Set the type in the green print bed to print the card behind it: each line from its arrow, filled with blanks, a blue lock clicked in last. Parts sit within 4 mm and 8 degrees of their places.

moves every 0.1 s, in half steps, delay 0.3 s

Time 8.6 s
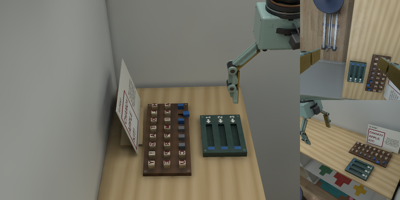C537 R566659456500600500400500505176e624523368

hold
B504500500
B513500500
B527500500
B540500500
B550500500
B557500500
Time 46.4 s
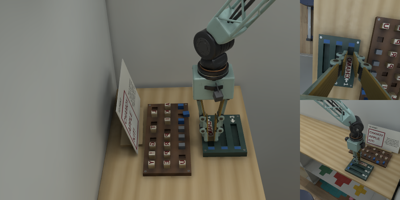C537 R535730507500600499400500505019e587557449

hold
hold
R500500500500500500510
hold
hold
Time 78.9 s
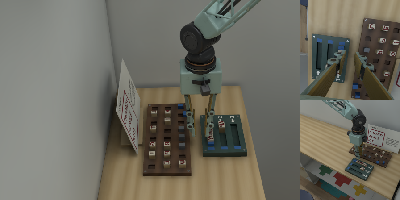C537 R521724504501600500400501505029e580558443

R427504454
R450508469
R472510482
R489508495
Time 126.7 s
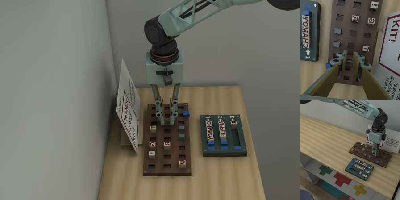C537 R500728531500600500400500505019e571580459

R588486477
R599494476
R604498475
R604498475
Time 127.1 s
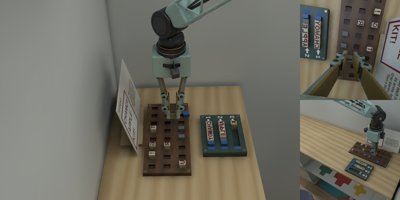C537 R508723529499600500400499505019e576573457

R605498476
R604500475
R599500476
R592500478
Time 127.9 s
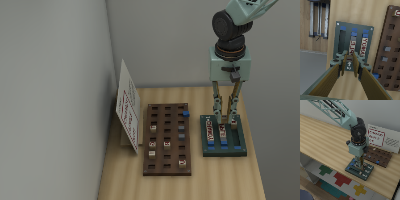C537 R550722519498600500400498505019e599552453

R501524502
hold
hold
hold
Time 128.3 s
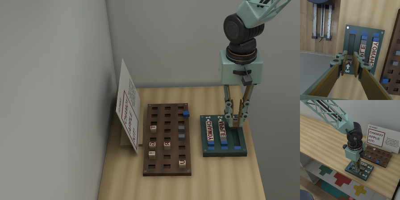C537 R557726517500600499400500505019e601553455

hold
R500504500
R499508502
R499512502
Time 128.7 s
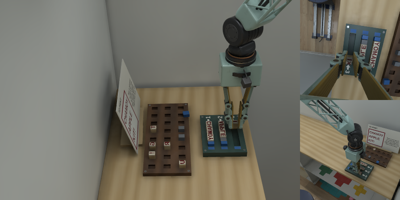C537 R557727518500600500400500505019e601553455

R499512502
R499512502
R499512502
R499512502
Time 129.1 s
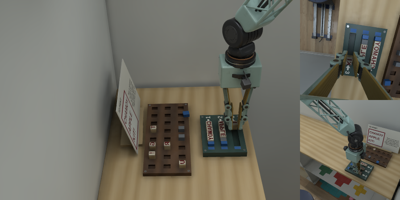C537 R556728518500600499400500505019e600554455

R499510502
hold
R500502500
hold
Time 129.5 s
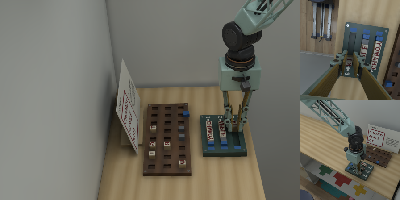C537 R556731518500600499400500505019e599556457

hold
R500500500500500500510
hold
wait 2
R500498500
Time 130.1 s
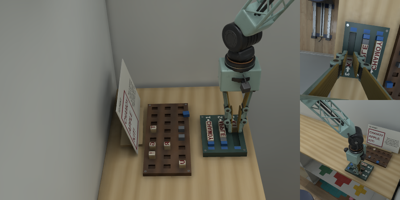C537 R556731518500600500400500505019e599556457

R500484500
R500470500
R492464500
R477470502
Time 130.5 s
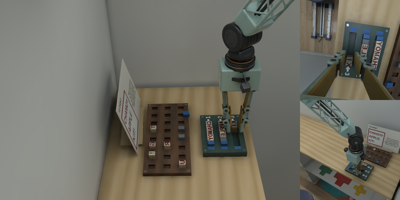C537 R556730518500600500400500505029e600555457

R448482503
R422492505
R404502502
R398504503
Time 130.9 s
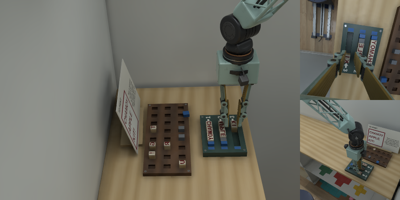C537 R551724519499600500400499505029e599553454

R394500504
R395502506
R396500504
R394502504
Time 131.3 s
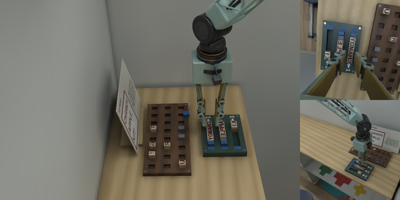C537 R530724520501600499400501505029e587561453

R394502504
R393502505
R401502506
R410504504
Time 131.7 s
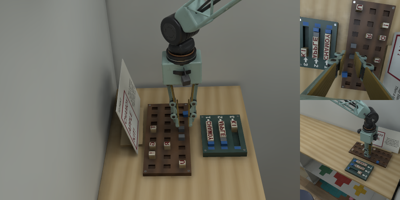C537 R508724520501600499400502505029e574571453

R435510502
R462512503
R485508502
R496504501
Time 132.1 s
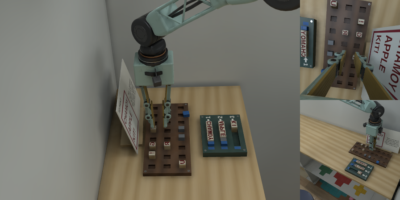C537 R490725521502600499400502505029e564581453

hold
hold
R500516500
R500532500
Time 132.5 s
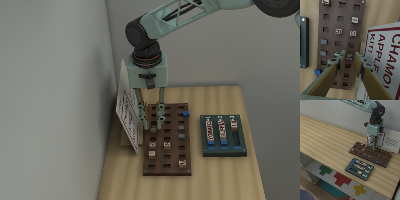C537 R488726521500600499400500505029e563582454

R500534500
R500518500
R500504500
hold
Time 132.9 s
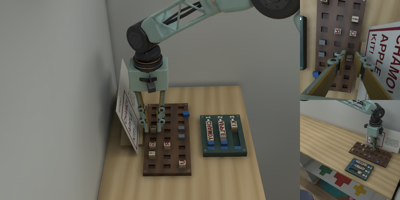C537 R488730521500600499400500505029e563584454

hold
R500500500500500500482
R500500500
hold
hold
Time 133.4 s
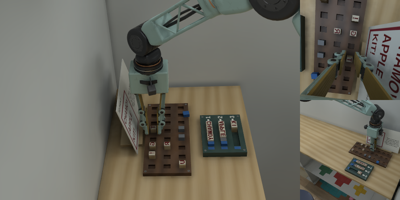C537 R488731521500600499400500505029e562585455

hold
hold
hold
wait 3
R500498500
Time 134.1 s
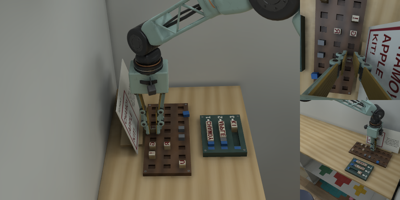C537 R488731521500600499400500505019e562585455

R500484500
R502468501
R511460499
R525464498
R553474493
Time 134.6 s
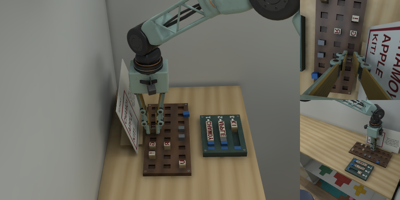C537 R488730521500600499400500505019e563584454

R579480489
R596488488
R604496490
R606500490
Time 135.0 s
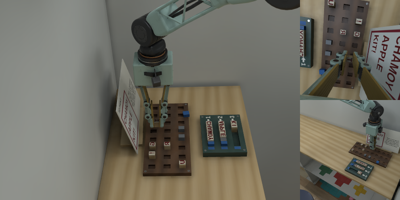C537 R493723521500600500400500505019e568577453

R606500488
R604498488
R604500488
R604500490
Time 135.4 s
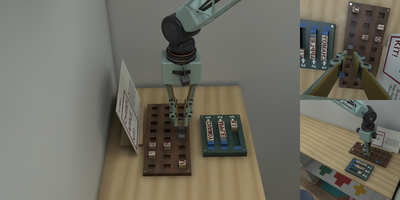C537 R517722518498600500400498505019e583562451

R606500488
R600498491
R587500490
R560506493
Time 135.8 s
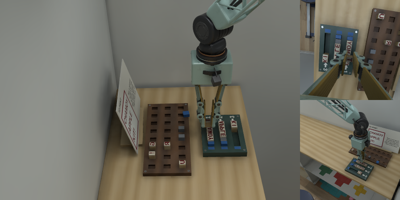C537 R539722515498600500400498505019e595553450

R534514496
R514522502
R503526503
R499520502
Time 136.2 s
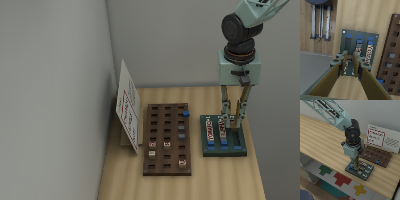C537 R555722513498600500400498505019e602549451

hold
R500498500
hold
hold
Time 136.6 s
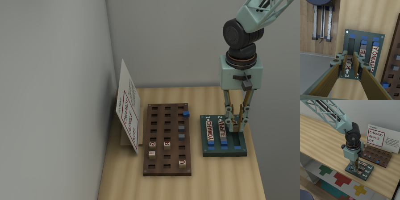C537 R556727514500600499400500505019e600552453

R499504502
R499508502
R499512502
R499512502
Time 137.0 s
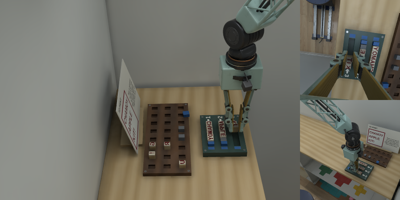C537 R556727514500600499400500505019e600551453

R501512502
R499512502
R499514502
R500508500
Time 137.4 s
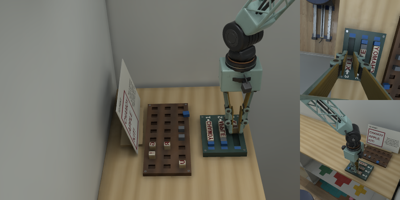C537 R556729514500600499400500505019e600553454

R500506500
hold
R500500500
hold
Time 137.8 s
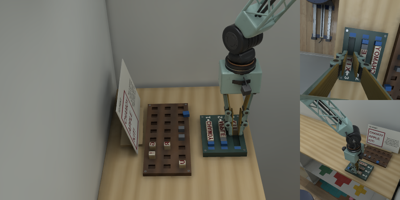C537 R556731514500600499400500505019e599554455

R500500500500500500510
R500500500
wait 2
R500492500
R500476500
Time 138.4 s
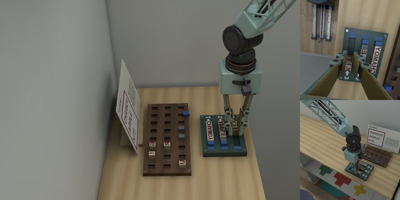C537 R556731514500600499400500505029e599554455

R494466498
R487466495
R466478489
R441488481
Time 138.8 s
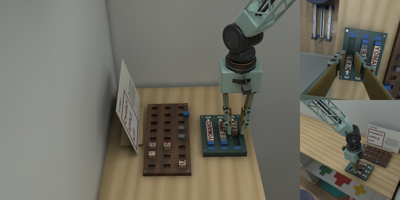C537 R556728514500600500400500505029e600552453

R420498473
R411502469
R410500466
R408500466
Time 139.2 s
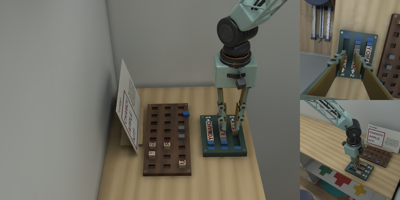C537 R547724511500600499400500505029e595552449

R409500468
R407500468
R409500468
R410500466
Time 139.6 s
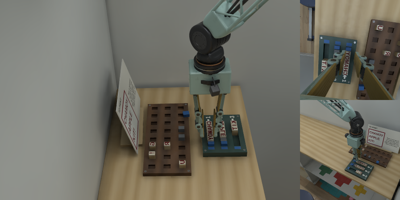C537 R528724504501600500400501505029e584556445

R407502468
R407500468
R411502469
R417504470
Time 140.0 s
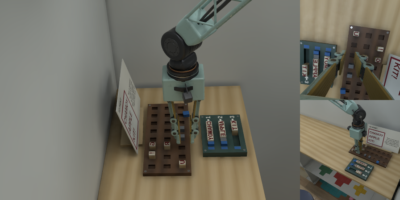C537 R509724498501600499400501505029e573561440

R434506477
R458510485
R481508493
R494506498
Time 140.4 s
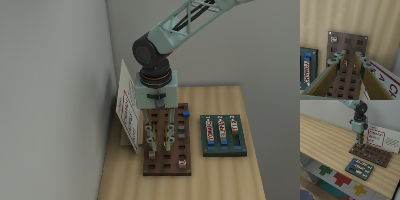C537 R490724491501600499400501505029e563567436

R498502499
hold
hold
R502518501
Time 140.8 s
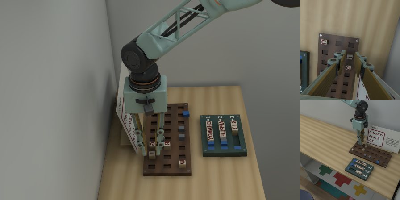C537 R486726490501600499400501505029e562569436

R500534500
R500534500
R500516500
R500504500
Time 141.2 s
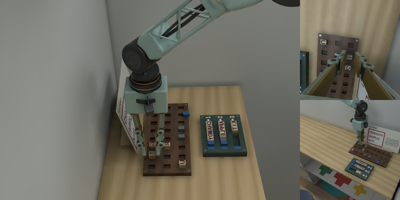C537 R486726490500600499400500505029e562569436

R500502500
hold
R500498500500500500482
hold
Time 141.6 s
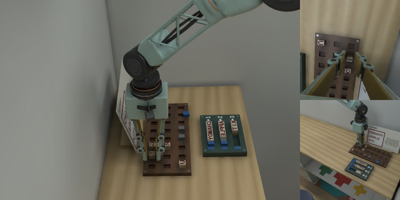C537 R486731490500600499400500505029e560572437

hold
hold
hold
hold
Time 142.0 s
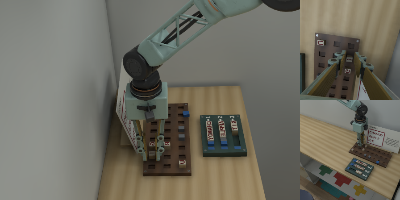C537 R486731490500600499400500505019e560571437

R500498500
R500484500
R502468501
R512460503
R527464509
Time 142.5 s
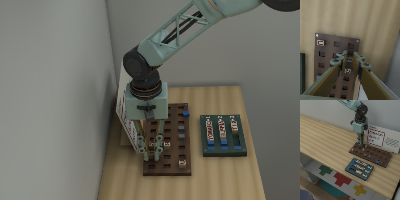C537 R486730490500600499400500505019e561571437

R556474516
R581480523
R598490527
R604496529
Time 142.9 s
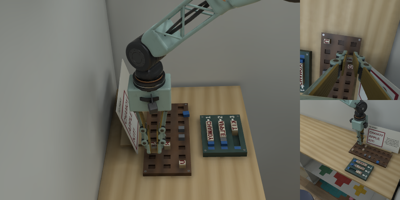C537 R492723492500600500400500505019e566565436

R608500530
R607500532
R607500532
R605500531
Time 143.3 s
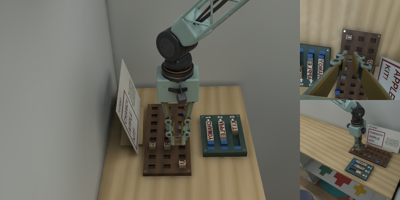C537 R510722497498600499400498505019e576558439

R606500529
R606502529
R600500528
R589502525
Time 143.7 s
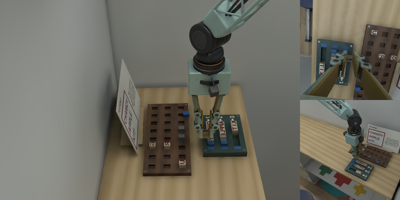C537 R536722504498600499400498505019e591551444

R561506518
R537512510
R513520505
R501526504
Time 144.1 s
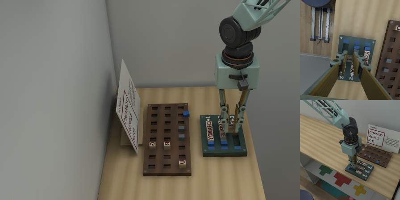C537 R553722508498600499400498505019e600548447

R497518503
hold
hold
R500500500
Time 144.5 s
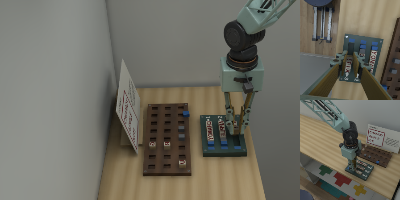C537 R556727510500600499400500505019e600550451

R500506500
R502510501
R499512502
R499510502
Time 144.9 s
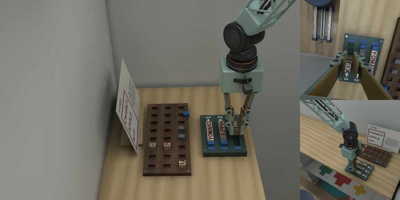C537 R556727510500600499400500505019e600550451

R499510502
R501512502
R499512502
R499508502
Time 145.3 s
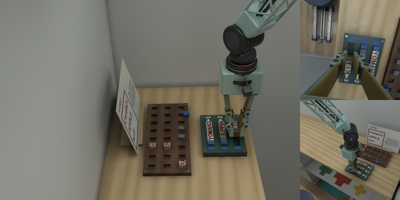C537 R556729510500600499400500505019e599552452

R500504500
hold
hold
hold
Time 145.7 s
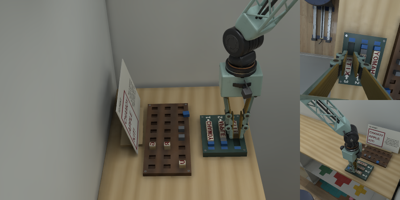C537 R556731510500600499400500505019e599553453

R500500500500500500510
hold
hold
hold
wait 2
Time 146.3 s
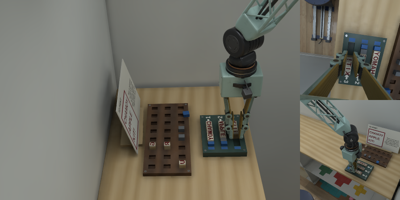C537 R556731510500600499400500505026e599553453

R500492500
R500476500
R496466501
R484466504
R463478509
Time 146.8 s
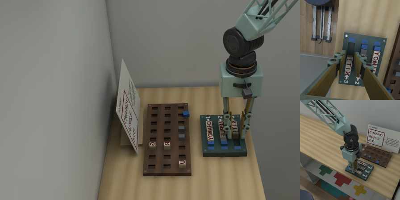C537 R556730510500600499400500505029e599552452

R434490514
R414500519
R403502523
R399500522
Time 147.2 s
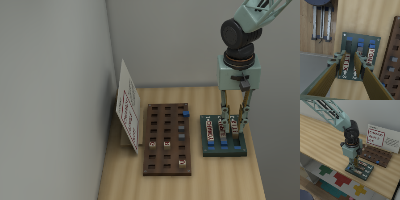C537 R551724512500600499400500505029e597552450

R399500522
R402504520
R408504520
R428508516
